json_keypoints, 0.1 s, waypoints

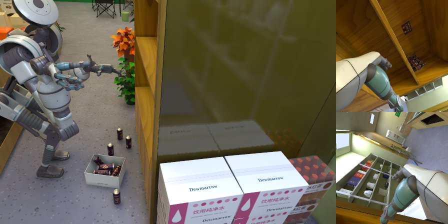R 545 -600 1217, 99 -6 12, -4 -98 -17, 119, tips 21 -14 152, 30 130 154, 6 130 155. L 561 -2 932, 28 -96 4, -96 -27 3, 119, tips 21 13 152, 30 -130 154, 6 -130 154. Base. Camera 804 -1531 1657, 11 82 -56, 99 -8 7
{"right": {"points": [426.2, -592.8, 1203.1, 547.9, -531.7, 1228.9, 542.4, -668.5, 1205.0], "thumb": [21.3, -13.6, 151.9], "index": [30.0, 129.6, 153.6], "middle": [5.7, 130.2, 154.5]}, "left": {"points": [528.1, 113.4, 926.9, 494.4, -20.9, 933.7, 628.0, 17.3, 929.7], "thumb": [21.4, 13.5, 151.9], "index": [29.9, -129.6, 153.6], "middle": [5.8, -130.1, 154.5]}, "base": [0.0, 0.0, 0.000]}

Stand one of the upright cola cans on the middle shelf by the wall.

{"right": {"points": [427.6, -592.1, 1170.7, 549.4, -531.2, 1196.9, 543.7, -668.0, 1173.1]}, "left": {"points": [529.2, 113.0, 884.8, 495.4, -21.4, 891.4, 629.0, 16.8, 888.1]}, "base": [-0.1, -0.3, 0.000]}
